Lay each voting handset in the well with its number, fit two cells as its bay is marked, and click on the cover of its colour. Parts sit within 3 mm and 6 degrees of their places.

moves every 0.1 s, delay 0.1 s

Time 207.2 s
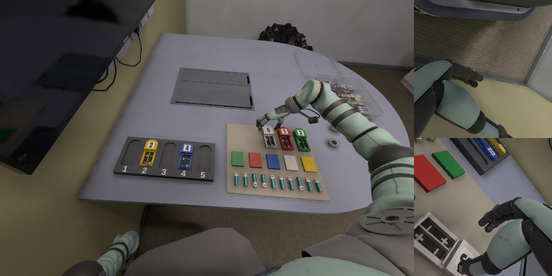C555 R568632360500600500400500500055t513506605i518573605m504573605e607582293 L421717219465505406479402503081t513510603i518411604m503410605e433624238 E483546

R505507500
R501502499
hold
hold
hold
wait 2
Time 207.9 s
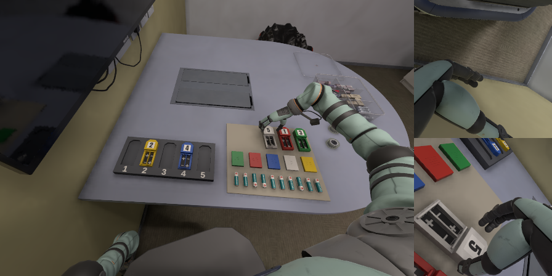C555 R570635361500600501400500499055t513506605i518573605m504573605e607582293 L421717219465505406479402503081t513510603i518411604m503410605e433624238 E483546

R498498498
hold
R499498499
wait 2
R500503499
R501508499499500500500
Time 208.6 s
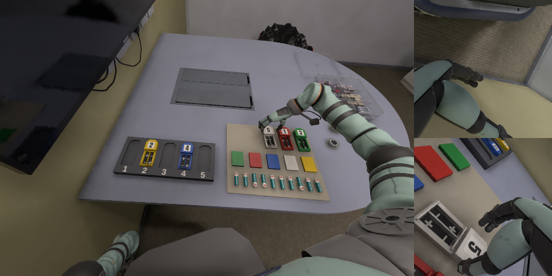C555 R570636361500600501400500499055t513506605i518573605m504573605e607582293 L421717219465505406479402503081t513510603i518411604m503410605e433624238 E483546

R501509499
R500506499
R499502499
hold
hold
